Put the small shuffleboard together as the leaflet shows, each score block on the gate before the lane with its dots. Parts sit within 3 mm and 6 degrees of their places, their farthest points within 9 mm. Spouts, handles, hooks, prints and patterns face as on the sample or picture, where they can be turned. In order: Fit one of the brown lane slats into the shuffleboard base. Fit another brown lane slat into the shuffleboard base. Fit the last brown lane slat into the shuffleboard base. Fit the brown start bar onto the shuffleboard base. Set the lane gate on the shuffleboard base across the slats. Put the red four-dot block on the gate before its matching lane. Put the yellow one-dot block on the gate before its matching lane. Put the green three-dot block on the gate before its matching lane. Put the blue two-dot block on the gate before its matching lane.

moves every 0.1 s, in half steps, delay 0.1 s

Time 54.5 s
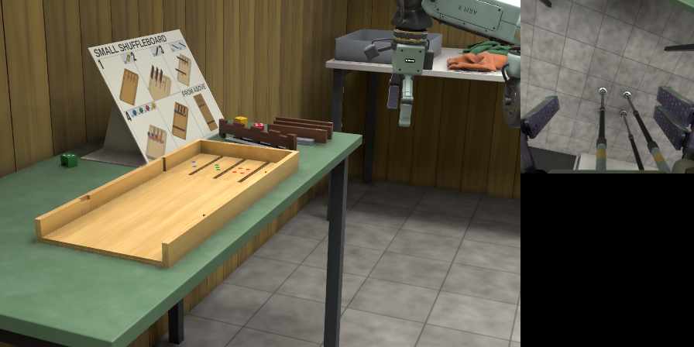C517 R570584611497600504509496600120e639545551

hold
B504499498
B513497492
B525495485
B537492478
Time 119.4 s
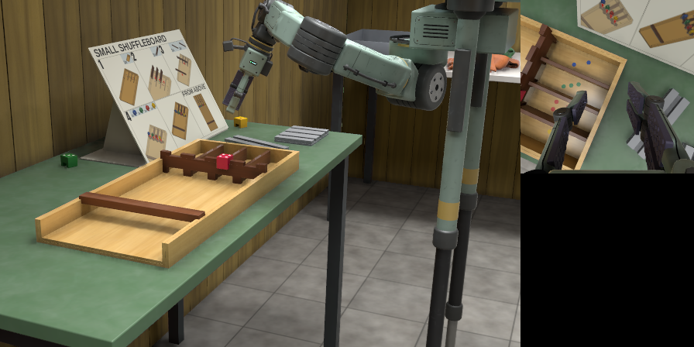C517 R484599716458591497494500600056e524548628

R504498611500474500500
R504498611502474501500
R504500611502474501500e455488628
R503502615502474501500
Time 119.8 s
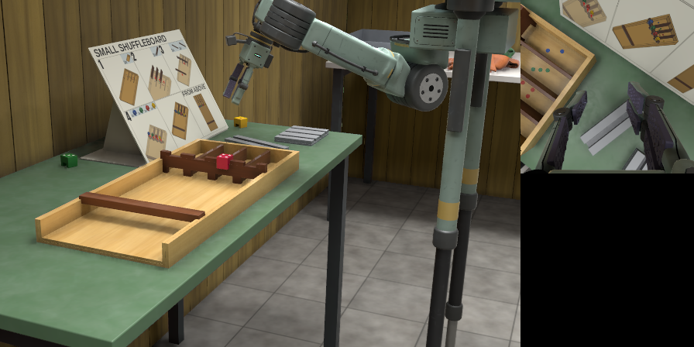C517 R485599737459591490477500597056e514542649

R502504614502476501500
R504504611502476501500
R504508614500474500500
R503510613500474500500
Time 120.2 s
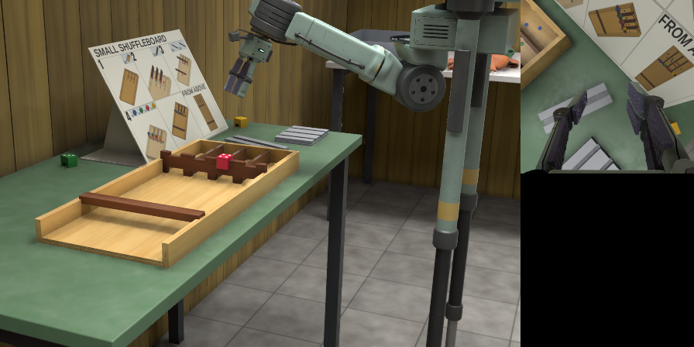C517 R486599761462591482458500591056e509542678

R502514614502476501500
R503518613502476501500
R503528608502476501500
R502536603501478503500
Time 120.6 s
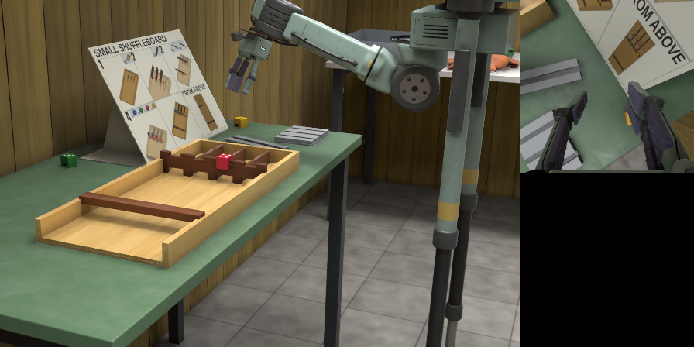C517 R487603786467591475441501581056e511547707

R501546581501482503500
R501552555502488501500
R497546527
R497534508
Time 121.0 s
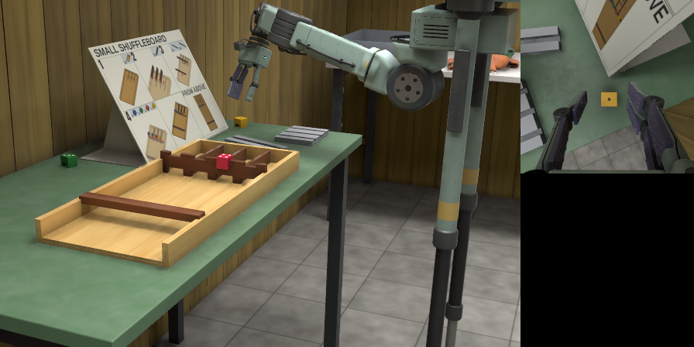C517 R488612801470591470431501573056e519556729

R498516499
R498504499
hold
hold
R500516500
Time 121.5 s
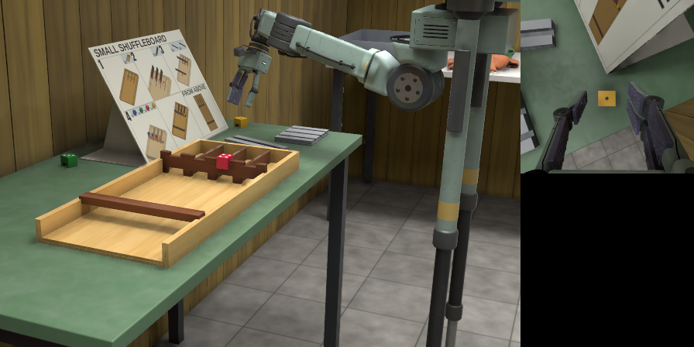C517 R487616802469591471432500573056e519558730

R500532500
R500548500500498500500
R500556500
R502548501
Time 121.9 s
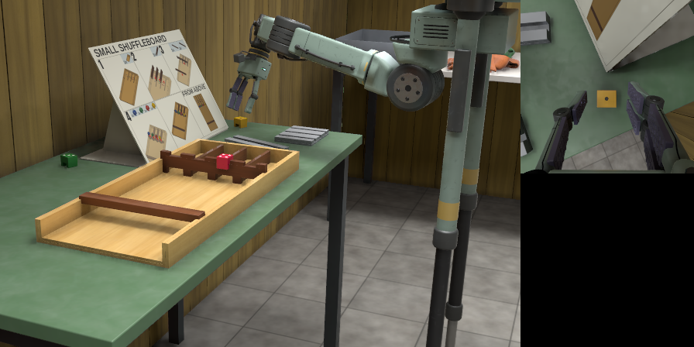C517 R487623801469591471431500572056e518563730

R502530501500500500460
R500514500502500501460
R500506500502500501460
R500502500500500500460
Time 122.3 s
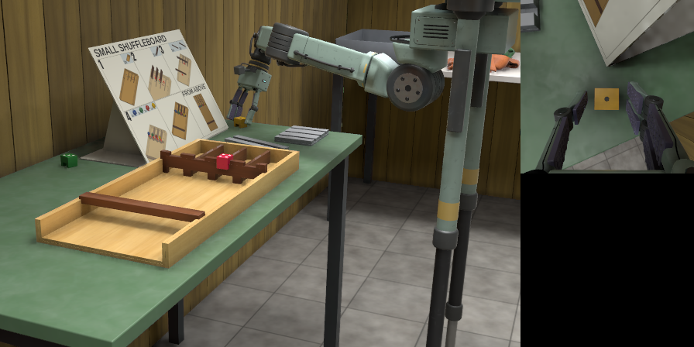C517 R488629802469591471431500572052e517565730

R500500500500500500460
R500500500500500500464
hold
hold
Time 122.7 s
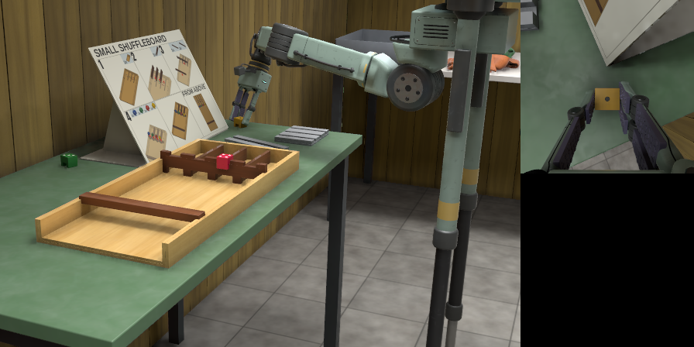C517 R488629802469591471431500572031e517565730

hold
R499486497
R503472492500502500500
R513458468500508500500
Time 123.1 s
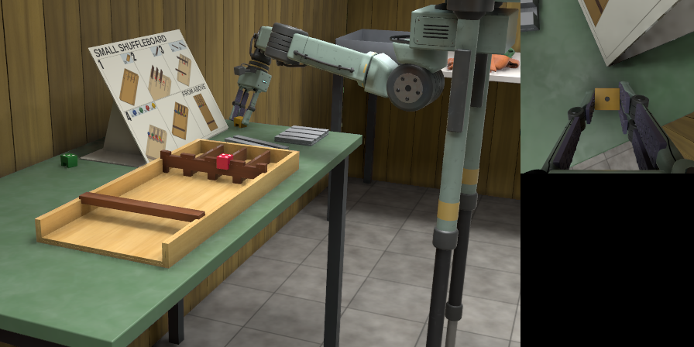C517 R487629801469591471431500572031e517564730

R523454441500514500500
R528460418498518499500
R531466406498520499500e466462392
R528474402499522497500
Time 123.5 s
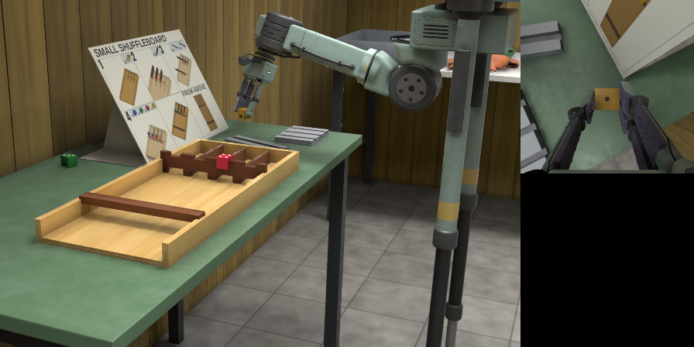C517 R492619787465590475440499580030e510553710

R525480400498522496500
R521482395497522498500
R518484393498522499500
R514486395498522499500
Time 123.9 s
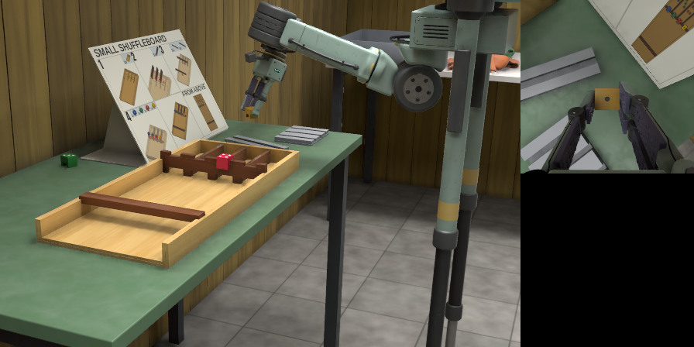C517 R497615769462590481453499588030e507548692

R513488397498522499500
R510488393498522499500e515496375
R507488391498524499500e514530369
R502490391499524497500e523542366
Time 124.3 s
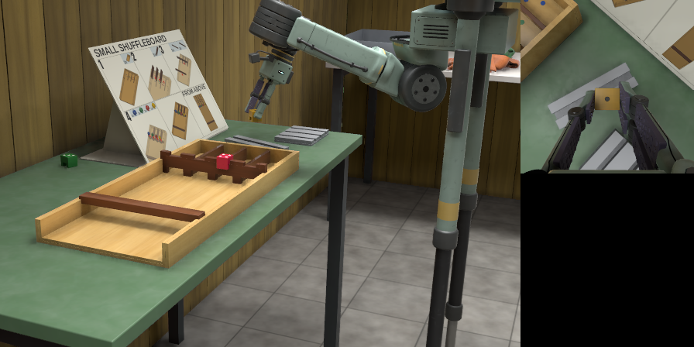C517 R499612746459590487468499595030e509545666

R500492391498522499500e540530365
R499492393498522499500
R499492396498522499500
R497492396498522499500
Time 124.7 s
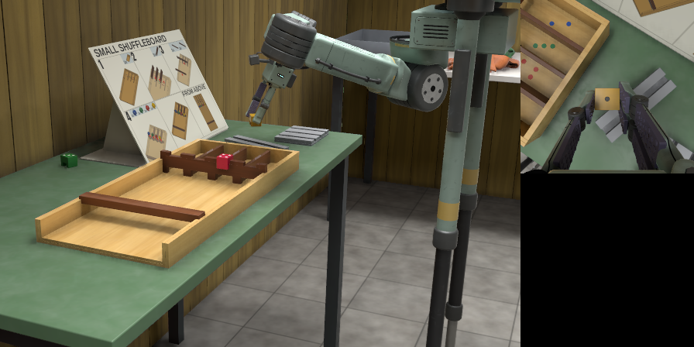C517 R499609720458591495488499599030e521553629

R497494396498522499500e598524382
R496494394500524500500e614532385
R495494395500524500500
R495494395500524500500
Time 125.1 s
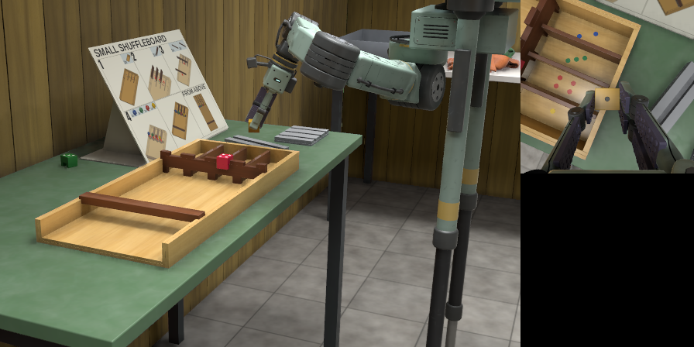C517 R498608701458591502503499600030e537558610

R497496396498522499500
R496498394497522501500
R497498396497522501500
R497500396498524499500
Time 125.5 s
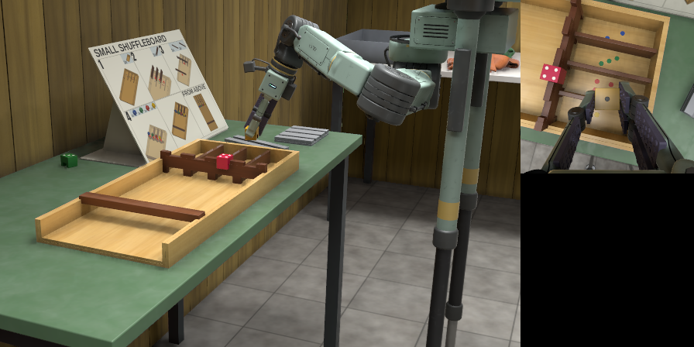C517 R497607675459590510522499597030e569574592

R498506397500524500500
R501516416500518500500
R502524433498514499500
R501526465497508501500
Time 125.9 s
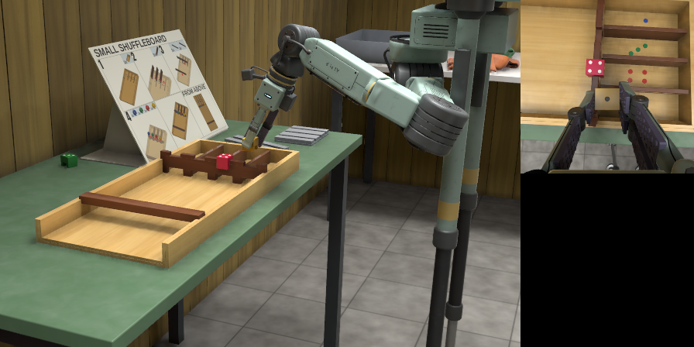C517 R497609655461590517537499593030e586585589

R499522490
R499512502
R499504502
hold
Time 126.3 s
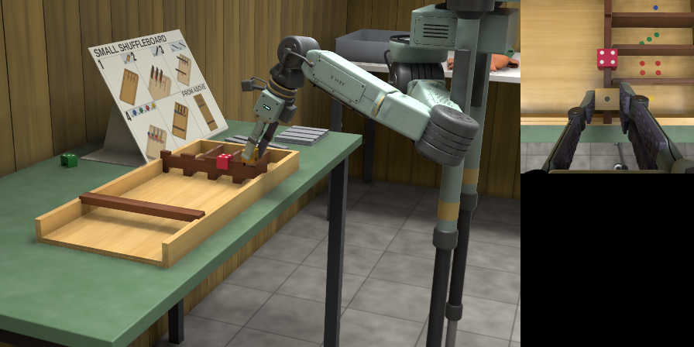C517 R496613652461590517539500592030e588587590

hold
R503506499501500498500
R504512500
R503512499
R500512500
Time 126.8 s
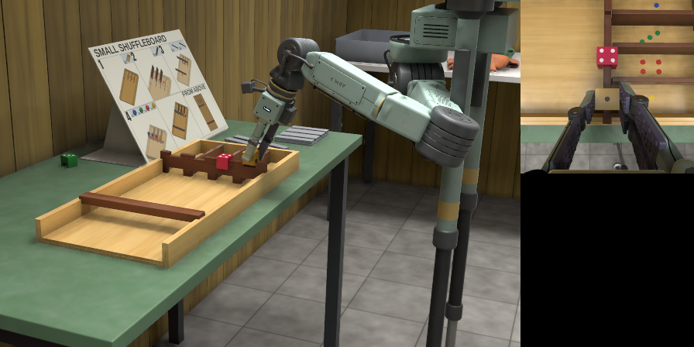C517 R497614652461591517539499592030e588588590

R500512500
R500512500
R500514500
R500516500
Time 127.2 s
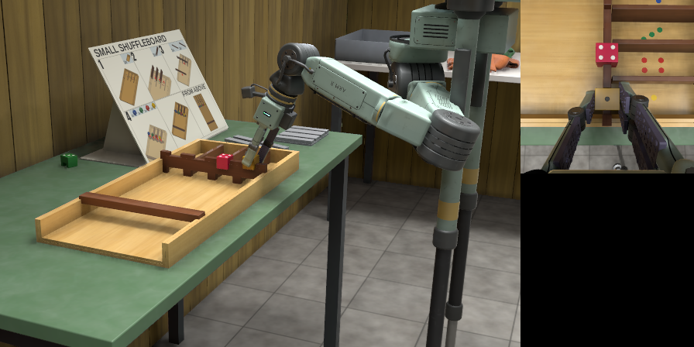C517 R497617652462591517539499592030e589590590

R500510500500502500500
hold
R500504500
hold
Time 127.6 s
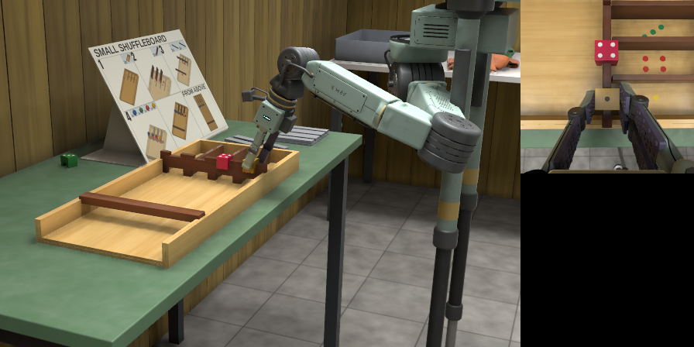C517 R497618652461591517540499592030e590591590

R500504500500500500510
R500504500500500500509
hold
hold
R500496500500500500514
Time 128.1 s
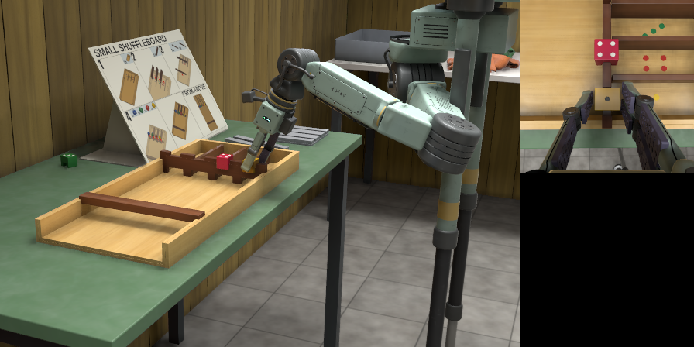C517 R497619652461591517540499592040e590591590

R500478500
R500458500
R500434500
R500418500
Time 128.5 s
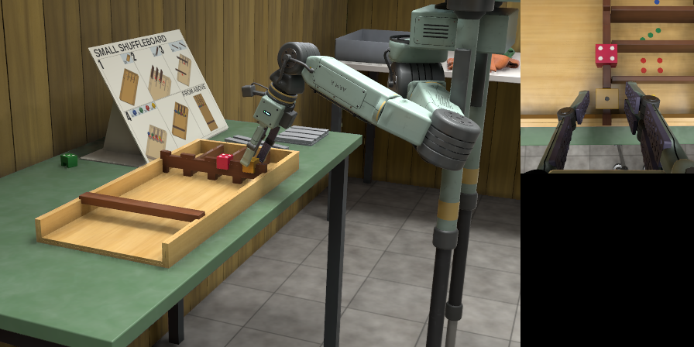C517 R497612652461591517540499592054e588586589

R500424500
R500440500
R499470502
hold
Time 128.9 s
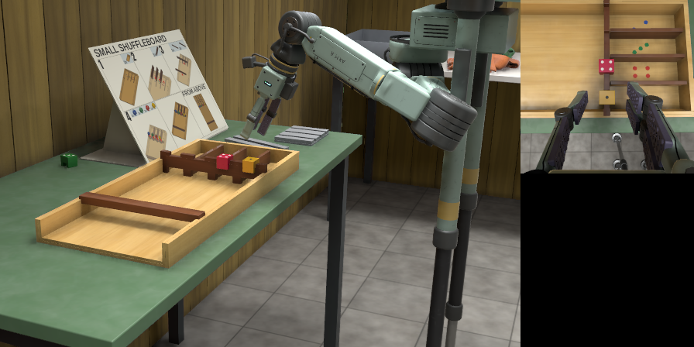C517 R497599652461591517540500592054e586579589

hold
hold
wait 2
R501500498
hold
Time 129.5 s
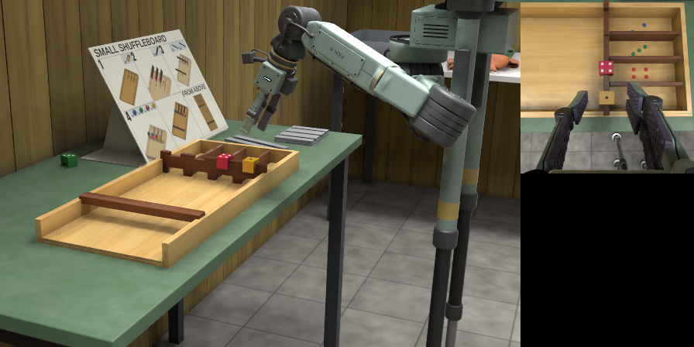C517 R497598652461591517540499592054e585578589

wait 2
B500501500
B500503500
B501507500
B503511500
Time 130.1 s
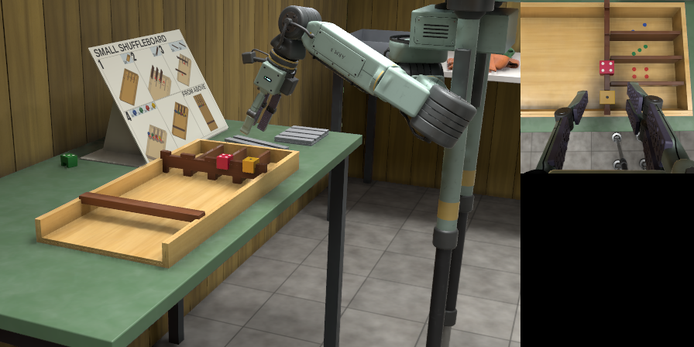C517 R497597651461591517540499592054e585578588

R498502499 B504515500
R498502499 B504519500
B505523500
B506526500
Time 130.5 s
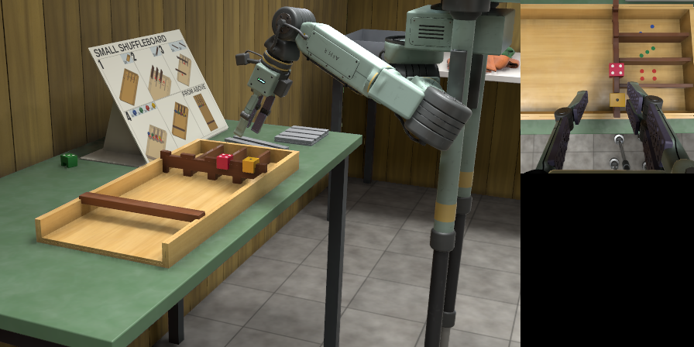C517 R493598647461591517540500592054e581578584

B506528500
B507531499
B507534499
B508536500
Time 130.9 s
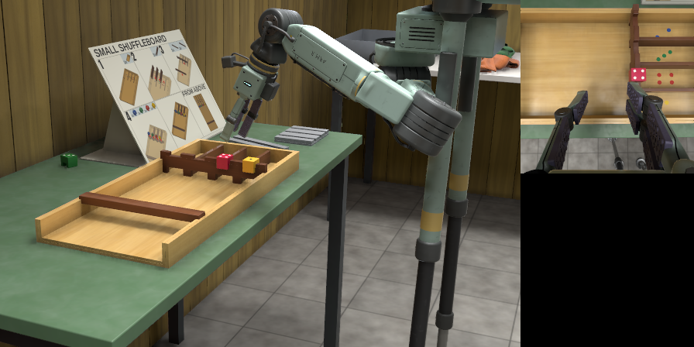C517 R486597637461591517540499592054e574578574

B509538500
B509540500
B509542500
B510543500
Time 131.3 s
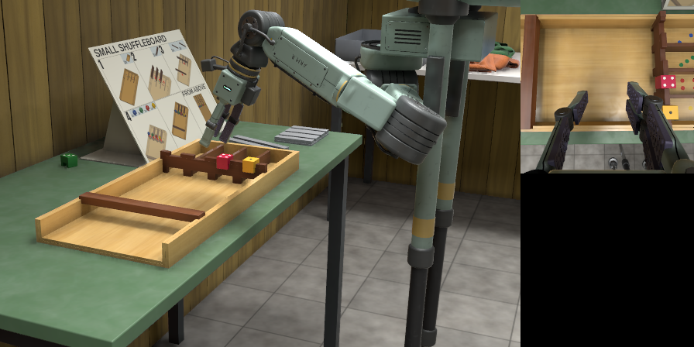C517 R474598621462591517540499592054e561578557

B510544499
B510545499
B510545500
B510545500
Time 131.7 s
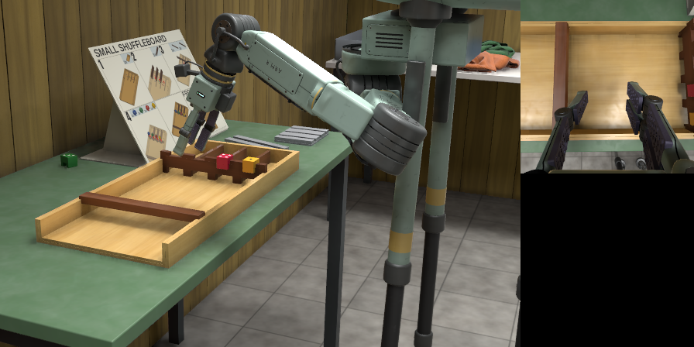C517 R464598608462591518540499592054e552578545

B510544500
B510543500
B509542500
B509541499
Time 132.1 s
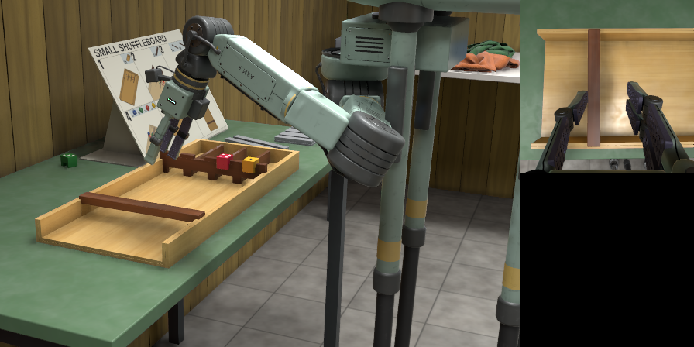C517 R452598592462591518540499592054e540578529

B509539499
B508537500
B508535500
B507532500
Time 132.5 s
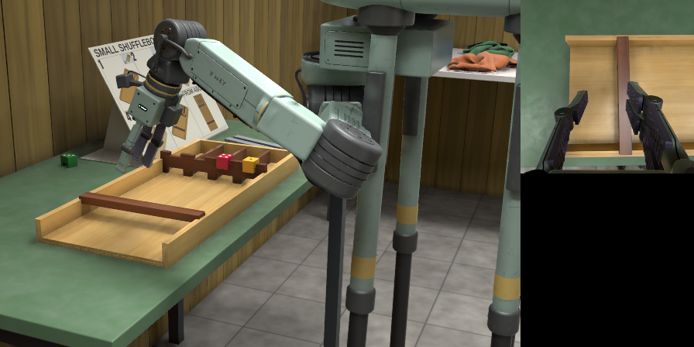C517 R442598578462591518540499591054e530578515

B506528500
B506526500
B505523500
B504519500
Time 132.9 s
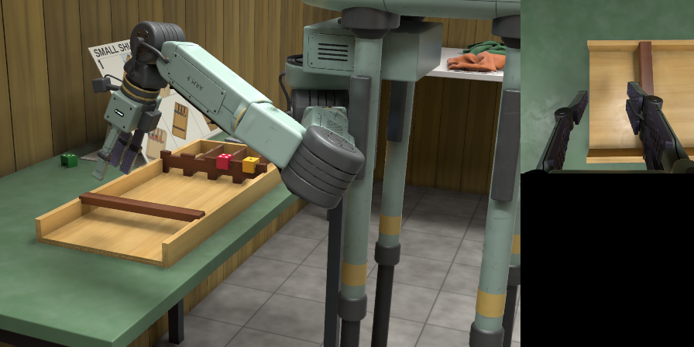C517 R434598568461591518540499591054e522578505

B504516499
B503512499
B502509500
B501505500
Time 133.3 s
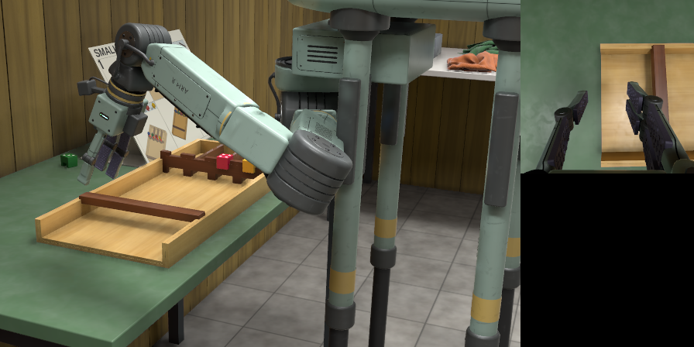C517 R429598562462591518541499591054e517578498

hold
hold
hold
hold
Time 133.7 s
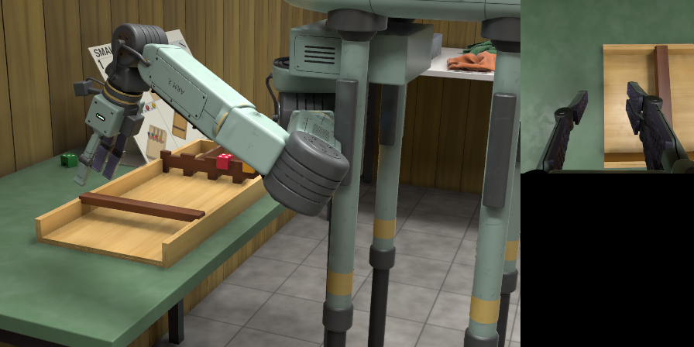C517 R429598561462591518541499591054e517578498

R495502511500504500496
R490502527500512500500
R481504549497522501500
R473506570497530501500
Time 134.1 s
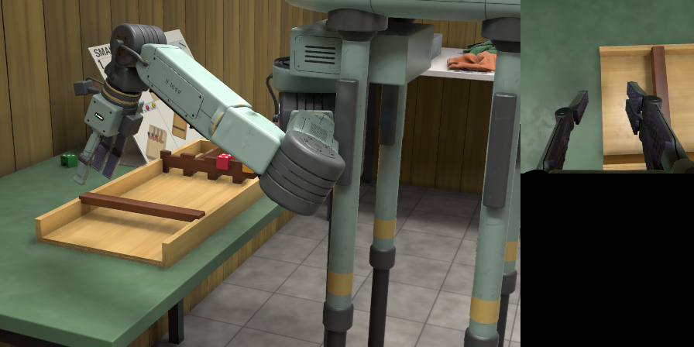C517 R428598564462591519544499590050e514578498

R466508585497534501500
R464508588499538502500
R465508589499538502500
R465508589499538502500
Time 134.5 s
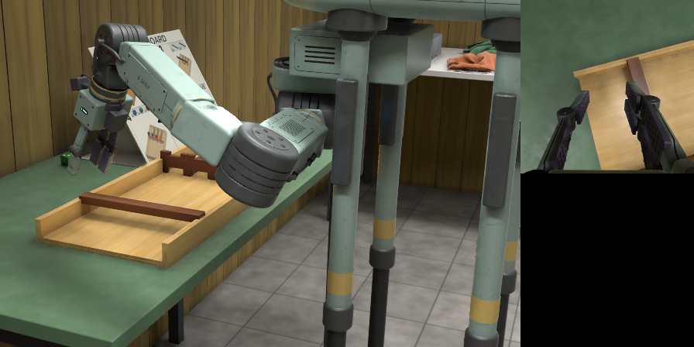C517 R421599580468591526565501576050e497576501

R465506589498538503500
R464506591498538503500
R464508591499538502500
R466508588499538502500
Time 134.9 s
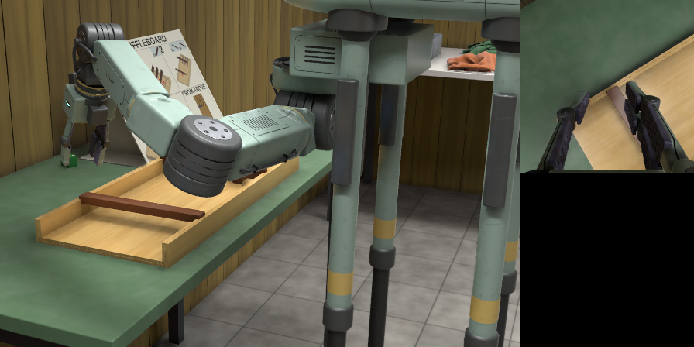C517 R413601603476591533586504552050e473575513

R465506589500538504500
R464508588500538504500
R464508588500538504500
R465508589500538504500
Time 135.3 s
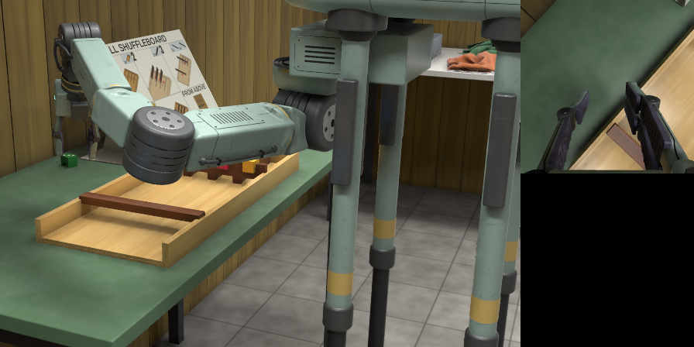C517 R406603619484591538596505528050e460575523

R466508588500538504500
R465508589501538503500
R464508588501538503500
R464510588500538504500
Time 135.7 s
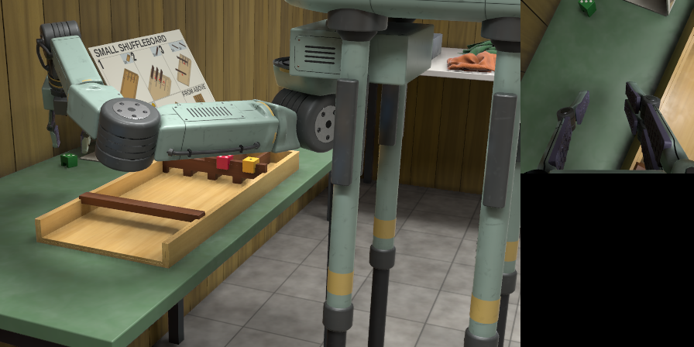C517 R399604639494591540600507500050e446575539

R465510586500536504500
R466510588500536504500
R465512589500536504500
R465514586502536504500
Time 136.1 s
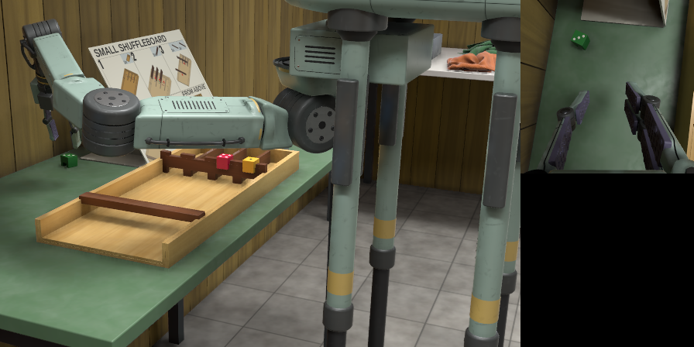C517 R391607661505592540594509468050e435575566

R464516588502538504500
R464518584502536504500
R469518575501532506500
R475520562500526504500
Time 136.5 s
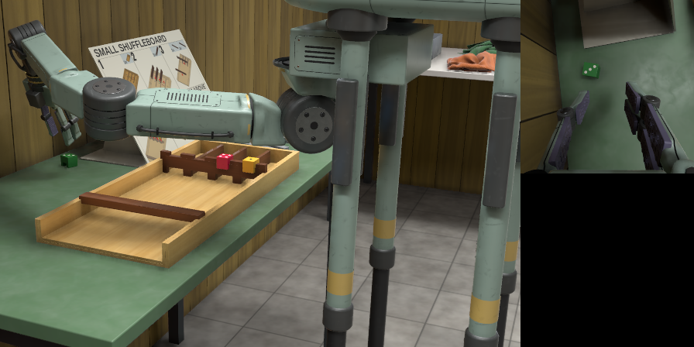C517 R383611679515591538582511443050e432575592

R483520539501516503500
R489518521502508501500
R494512506
hold
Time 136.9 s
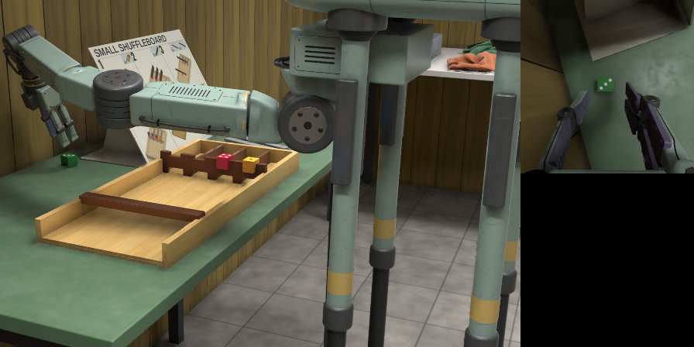C517 R381615687518591537575512434050e433575603

R500500500499500502500
hold
R499502502
R503516507
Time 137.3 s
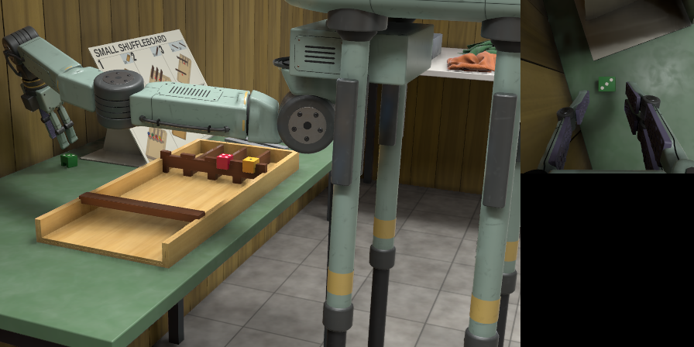C517 R381615687517592536574512434050e433575603

R506532513
R509548520
R510554522502500501500
R509546520
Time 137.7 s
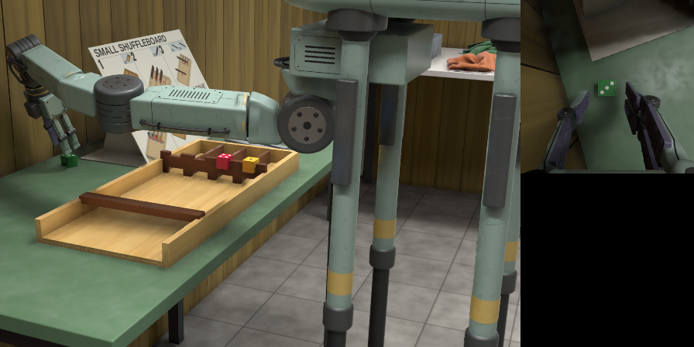C517 R382621690517592536574512434050e433578603

R507532511500500500500
R512518500498500496500
R516508489493500493500
R521504482490500489500
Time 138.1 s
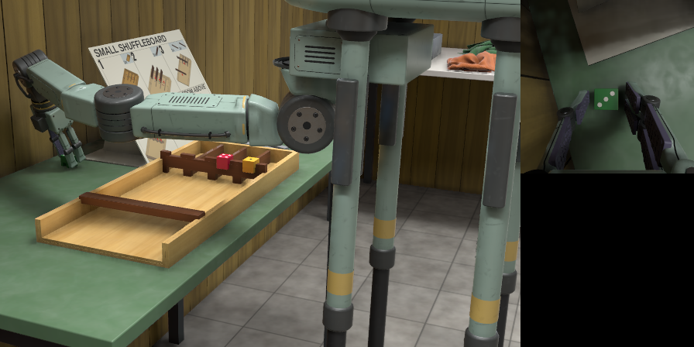C517 R384629692518591536574511434050e433582604

R522502481490500489460
R517502485494500491460
R511500490496500495460
R505500496498500496460
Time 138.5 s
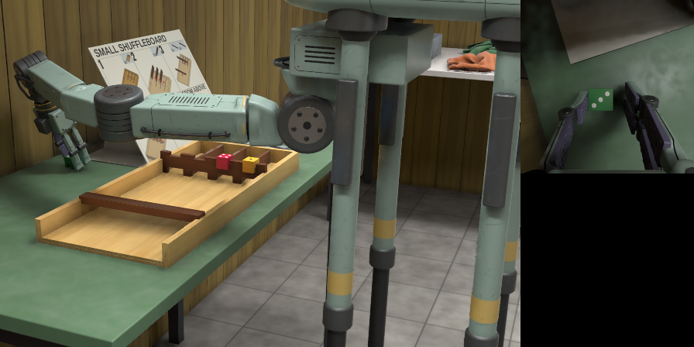C517 R388629688525592530575501434041e433582603

R501500498498500499463
hold
hold
hold
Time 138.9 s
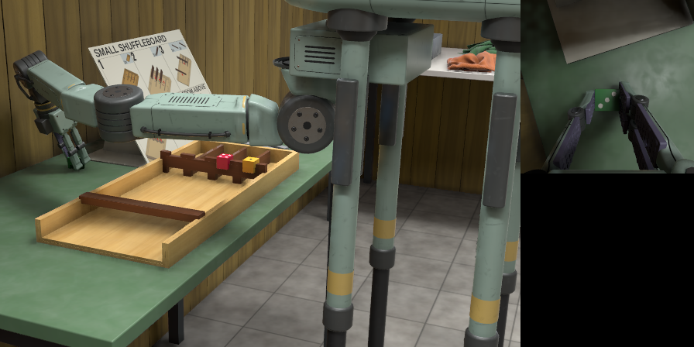C517 R389629688525592529575500434031e433582603

hold
hold
hold
R501500503
hold
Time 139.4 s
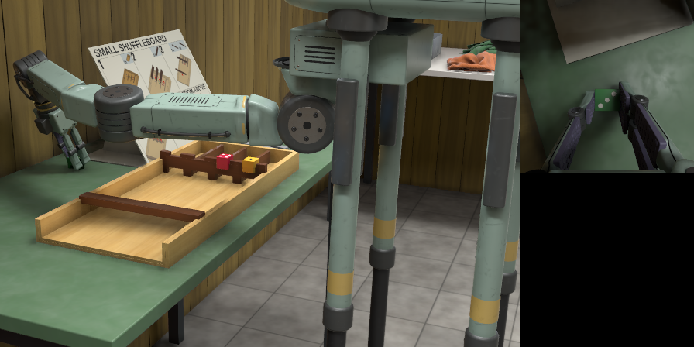C517 R389629688525592529575500434030e433582604

hold
hold
R501486498
R504472493500496500500
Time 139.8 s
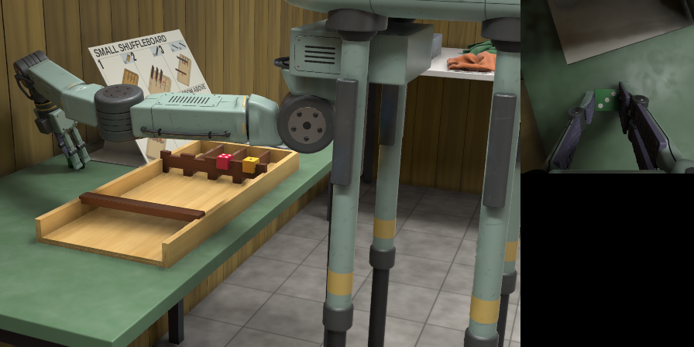C517 R389629688525592529575500434030e433582604

R517466477500484500500
R532466464500472500500
R540472454501466498500
R546476453501464498500
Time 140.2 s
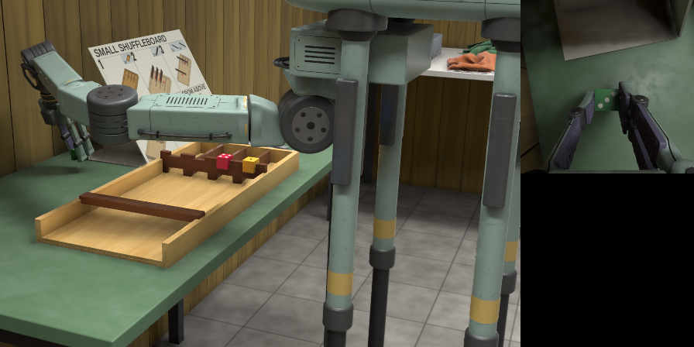C517 R394621682519592533586501448030e432580587

R546480456501464498500
R547482459501464498500
R548484461499464497500e513502426
R548486464499464497500
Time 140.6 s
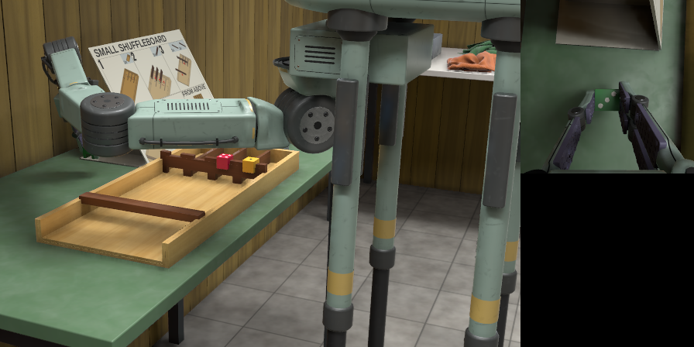C517 R403618673510592537596501471030e433580572

R548486469499464497500
R550486473501464498500
R551486475500464500500
R550488477498464499500
